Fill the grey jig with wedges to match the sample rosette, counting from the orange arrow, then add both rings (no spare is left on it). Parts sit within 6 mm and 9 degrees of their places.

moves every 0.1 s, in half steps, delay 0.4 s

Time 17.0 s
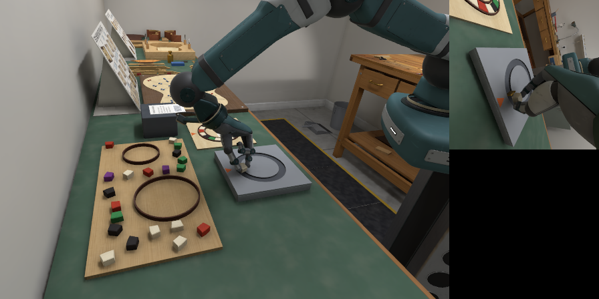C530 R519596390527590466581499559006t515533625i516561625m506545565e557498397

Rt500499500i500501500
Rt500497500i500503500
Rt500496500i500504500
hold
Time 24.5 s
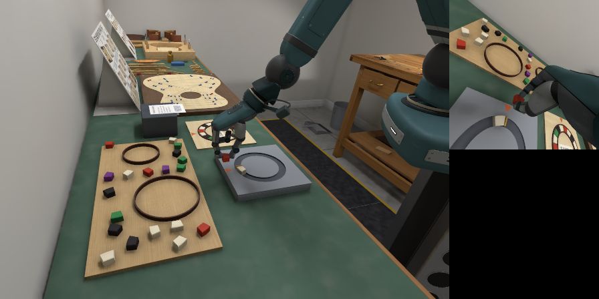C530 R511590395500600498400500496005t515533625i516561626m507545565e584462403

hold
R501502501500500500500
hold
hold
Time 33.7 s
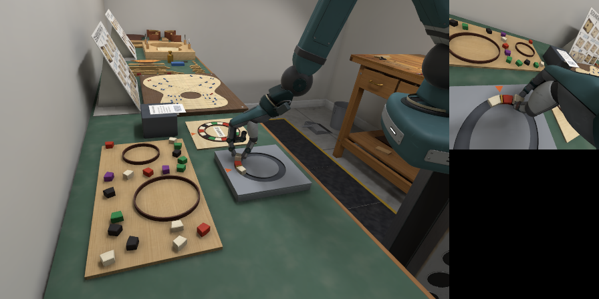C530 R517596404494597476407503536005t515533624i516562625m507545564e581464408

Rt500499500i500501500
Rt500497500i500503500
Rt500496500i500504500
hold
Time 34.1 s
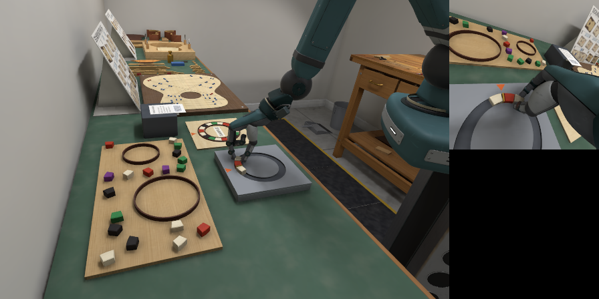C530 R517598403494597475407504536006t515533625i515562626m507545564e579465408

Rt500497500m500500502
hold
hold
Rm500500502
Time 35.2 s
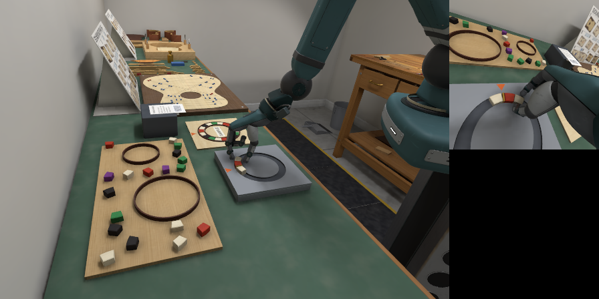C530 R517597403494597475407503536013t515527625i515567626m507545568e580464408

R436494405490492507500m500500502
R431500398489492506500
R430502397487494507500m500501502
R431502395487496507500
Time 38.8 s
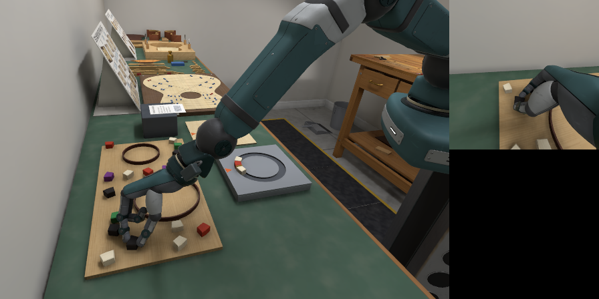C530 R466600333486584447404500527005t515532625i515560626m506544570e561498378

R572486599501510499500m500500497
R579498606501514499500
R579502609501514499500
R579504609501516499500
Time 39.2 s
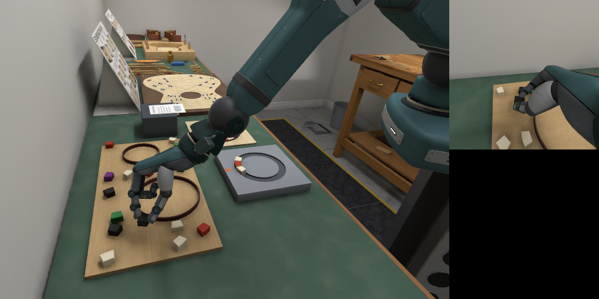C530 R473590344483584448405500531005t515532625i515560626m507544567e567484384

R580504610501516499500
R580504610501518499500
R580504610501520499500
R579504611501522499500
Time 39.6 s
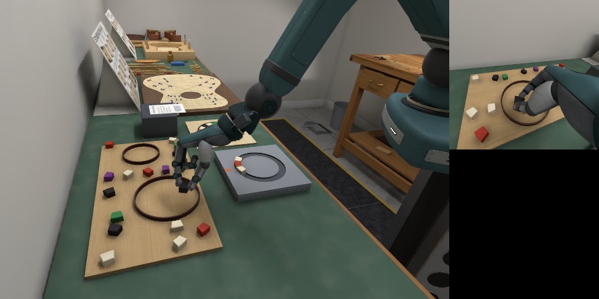C530 R488589364478584450408500539005t515532625i515560626m507544565e572475391

R579504609501522499500
R570508597501522499500
R557512582501520499500
R539520557501514499500
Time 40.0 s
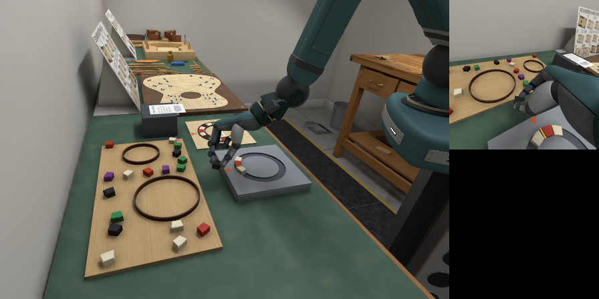C530 R505589387472584454414500552005t515532625i515560626m507544564e578467401

R522524535501508499500
R510518518
hold
hold
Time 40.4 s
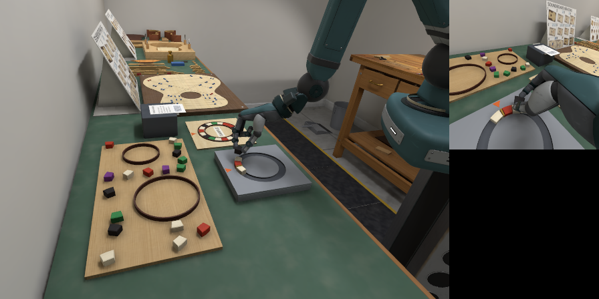C530 R518591406466584459423500564005t515532625i515560626m507544564e582463409

hold
R499508501500502503500
R497514500497502506500
R496516499
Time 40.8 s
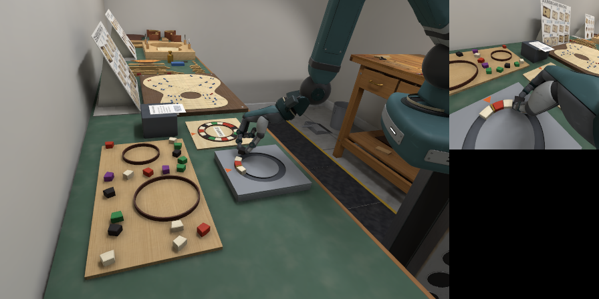C530 R520593409465585460424500565005t515532625i515560626m507544564e580465412

R496514496
R497514497499500501500
R499514499
R499512499
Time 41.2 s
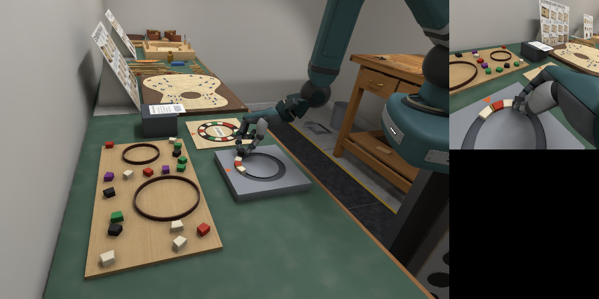C530 R520595409463583459425499566005t515532625i515560626m507544564e578467412

R501512499t500507498i501493499
Rt500502499i500498499
Rt500499500i500501500
Rt500497500i500503500
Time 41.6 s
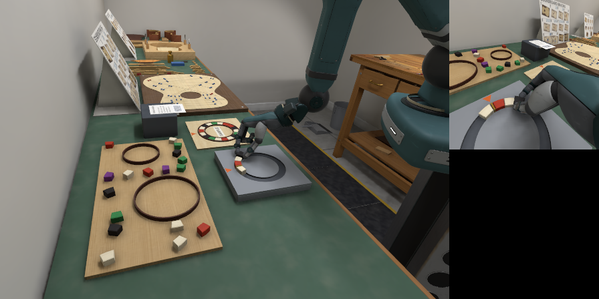C530 R519597408462583459425499566005t515532625i515560626m507544564e575469412

R500504500t500496500i500505500
Rt500495499i500506499m500499503
Ri499504499m500497504
Rt499496500i500502500m500500507
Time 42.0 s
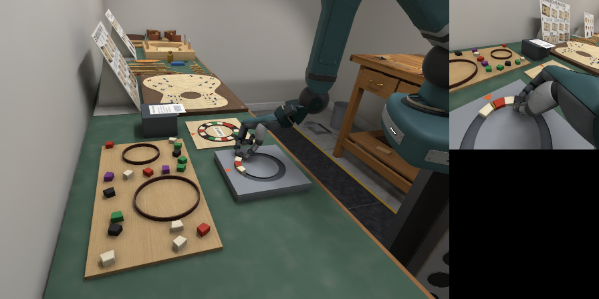C530 R519598408462583459425499566007t515530625i515561626m507544564e574470412

Rt499498500
Ri500499500m500501503
Rm499500502
Rt499500500m499500502
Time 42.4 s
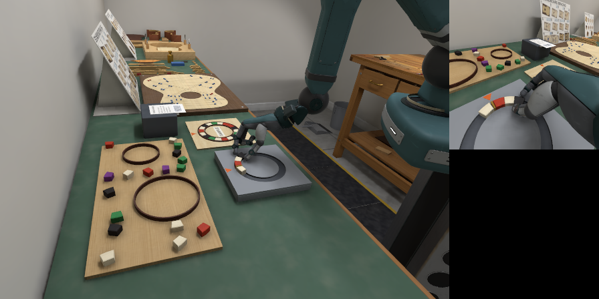C530 R519598408462583459425499566013t516526624i515567625m507542569e574470412

Rm500500502
R500500500t498498500i500502500m500501502
R500486500
R494472497t499499500
R473464485500496500500t501500500
R444466469501490499500t501501500
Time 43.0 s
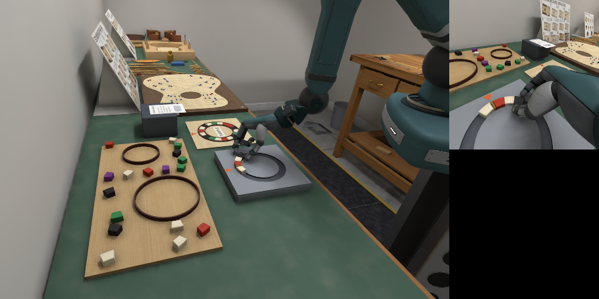C530 R519598408462583459425499566014t516526624i515567625m506543573e574470412

R416480455501486499500
R398492444501486499500
R391498440501486499500
R391500437501486499500
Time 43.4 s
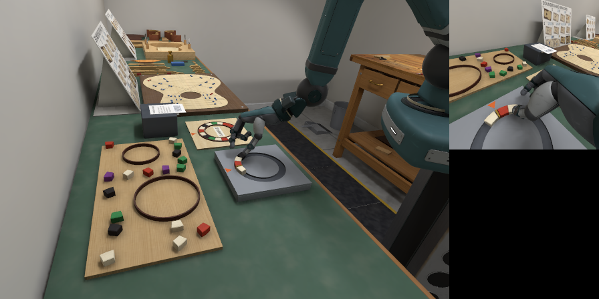C530 R515592406463583458424499565017t514524624i515569625m506544574e578466411

R391500437501486499500
R388500437503486500500
R390502439503488500500
R390502439501490499500
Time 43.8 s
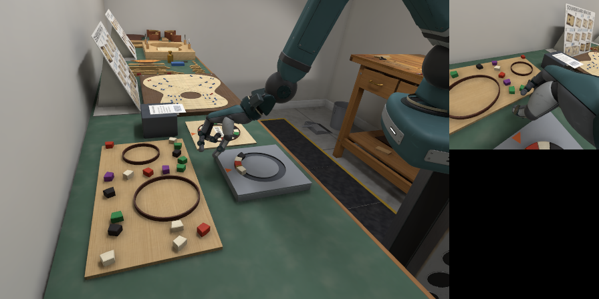C530 R494590394469584455417499556016t515525624i515569625m506544574e576469406

R391504440501490499500
R395506442503490500500
R410512450501492501500
R427518461500494500500
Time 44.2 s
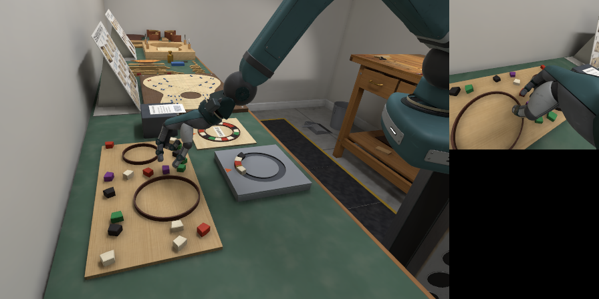C530 R470590380475585454412500548016t515525624i515569625m506544574e567478400

R453526477
R477530489
R491520497
hold
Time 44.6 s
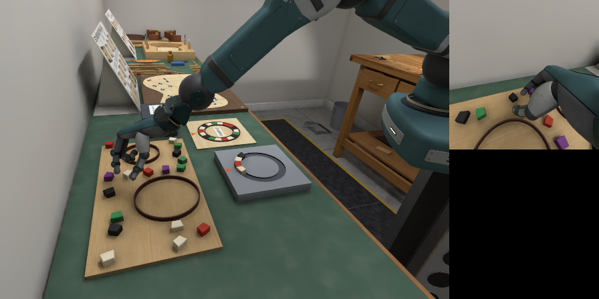C530 R450591368479586454409500542016t515525624i515569625m506544574e559493395

R500504503
hold
hold
hold
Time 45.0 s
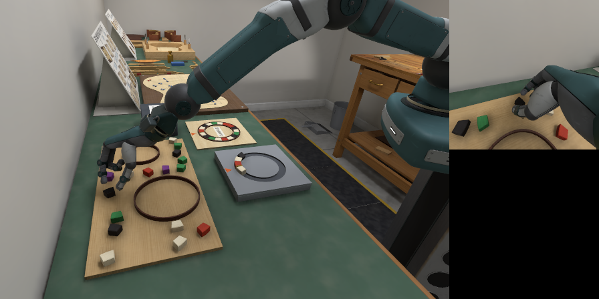C530 R445595366479586454409500541016t515525624i515569625m506544574e555503393

R492512500
R484522502503498500500
R487526502
R496520502
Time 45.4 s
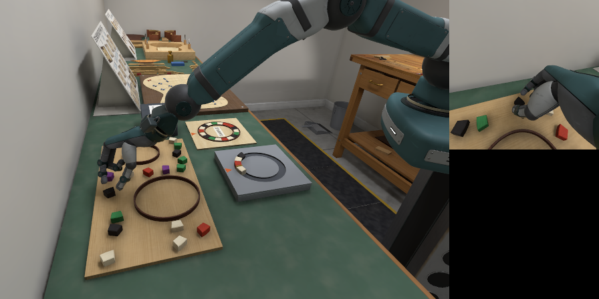C530 R445595366479586454409500542016t515525624i515569625m506544574e555503393

R501514501
R500510500t500504500i500495500
hold
R500504500t500504500i500495500
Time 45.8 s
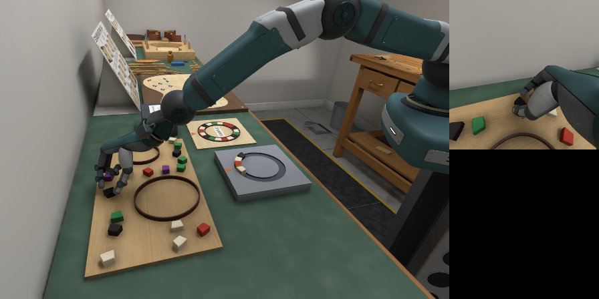C530 R443600366480587455409500541016t515525624i515569625m506544574e554507393

Rt500504500i500495500
Ri500495500
Rt500503500i500494500
Rt500501500i500498499
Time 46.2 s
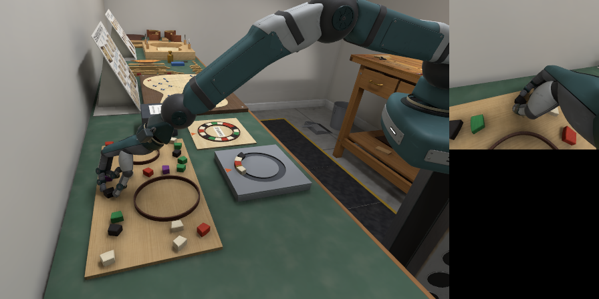C530 R443601366480587455409500541011t515528624i515565626m506544574e553509393

Rt501505499i501495498m500500498
Rt501506498i501494498m500500497
Rt501508498i501493498
R500498500m500500497
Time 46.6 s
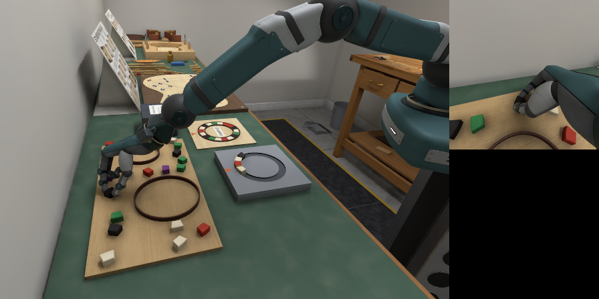C530 R443601366480587455409500541007t515530624i515561626m506544574e553509393

R500484500m500500497
R504468501504498498500t500506498m500500497
R521456504515486493500
R538452506529472484500m500500497
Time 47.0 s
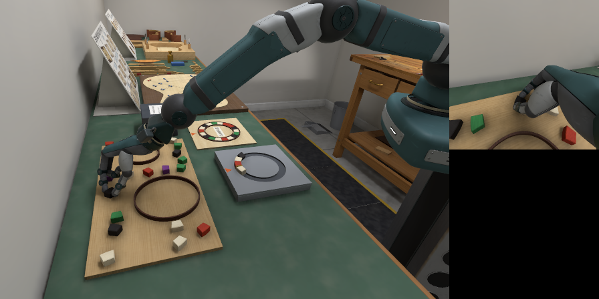C530 R443601366480587455409500541006t515531624i516560625m506544572e553509393

R555464509541456478500
R570480511547444473500
R575492511547436471500m500500497
R578498511543432469500
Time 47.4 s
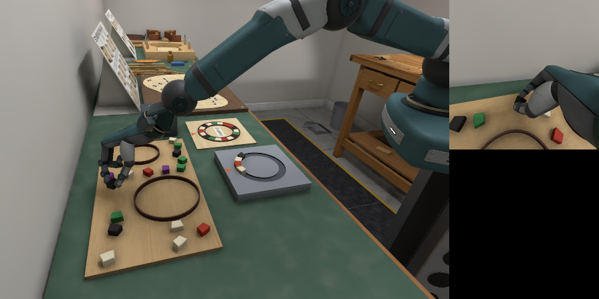C530 R446594367486591460406500534006t515531624i516560625m506544569e555503393

R579502512539430468500
R579504512535428467500
R582504512532426467500
R584506514526424467500
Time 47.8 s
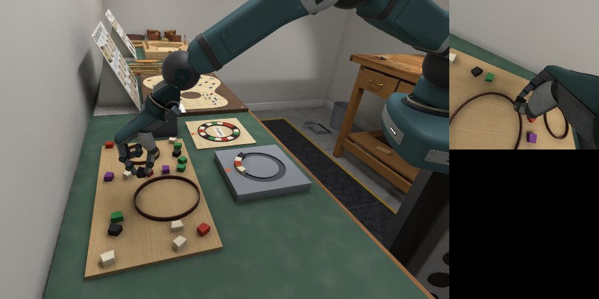C530 R462589371514599493401513495006t515531624i516560625m506544565e559493393

R584506514522422466500
R585506515518422464500
R587504516513422463500
R587504516509422462500
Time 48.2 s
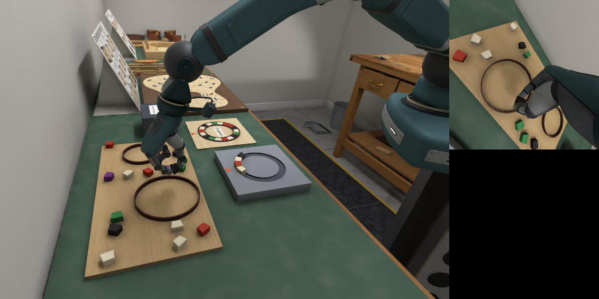C530 R480590375529591530422541452006t515531624i516560625m506544564e561490392

R588504518503422459500
R588504521498422459500
R587502522493424461500
R588502523491428458500
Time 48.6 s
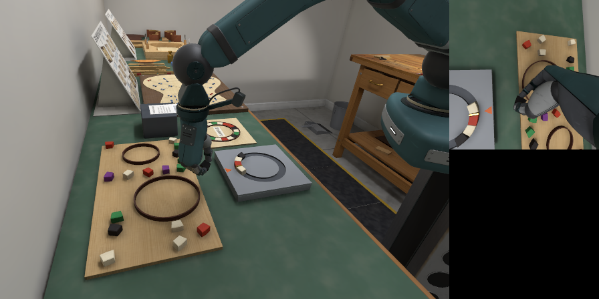C530 R498590379524579556472561426006t515531624i516560625m506544564e563486390

R588502523485430455500
R587502525481430454500t502506499
R585502526475434454500
R581502525474440455500
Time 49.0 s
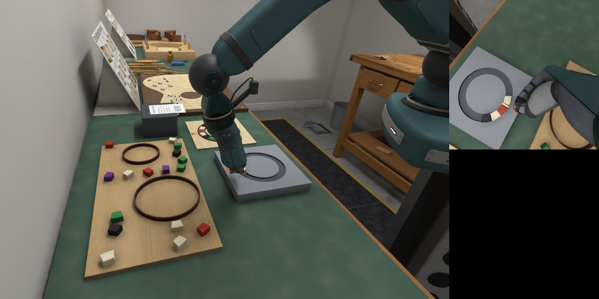C530 R516590384511575565533559426006t515531624i516560625m506544564e566483389

R571506524474450458500
R558510520475460462500
R541516515481474474500
R526520508490486485500
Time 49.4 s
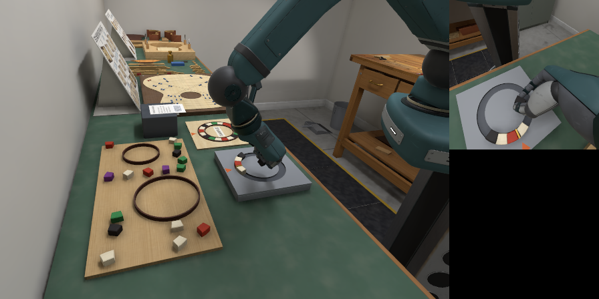C530 R534590389505583556581530449006t516531624i516560625m506544564e568480389

R511514503496494493500
hold
hold
R499508499499498501500
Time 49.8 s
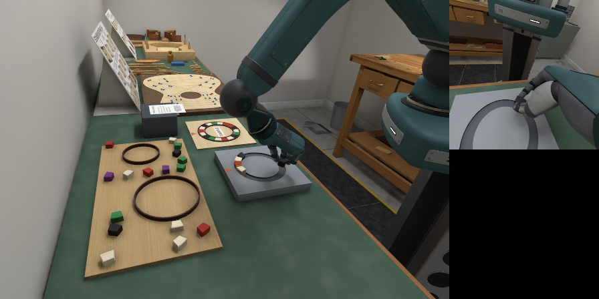C530 R545592392511589544595503469006t516531624i516560625m506544564e568480389

R496512499497498503500
R496514499
R499514499
R500514500
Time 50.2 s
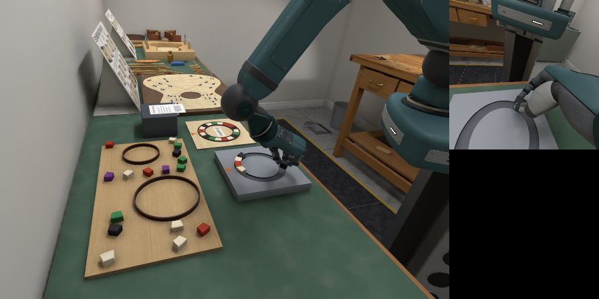C530 R546593392512589543596501471006t516531624i516560625m506544564e567481389

R500512500
R500512500
R500512500t500505499i501496499
R500508500t500502500i500499500
